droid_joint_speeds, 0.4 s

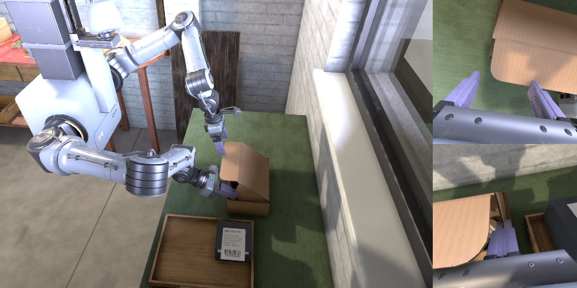R joints 102 23 -127 116 -54 -63 -4, 564 -114 101, 87 0 -49, 1 -100 2, 2. L joints 119 19 -115 107 -67 8 -3, 503 73 179, 25 0 -97, 1 -100 0, 88. Torso joints 559. Base. Camera 586 -842 1000, -9 74 -67, 99 11 0

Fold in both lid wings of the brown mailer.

[0.00, 0.00, 0.01, 0.00, -0.01, 0.00, 0.01, 1.00, 0.04, 0.19, 0.07, -0.15, 0.06, 0.20, -0.26, 0.06, 0.000, 0.000, 0.000, 0.000]
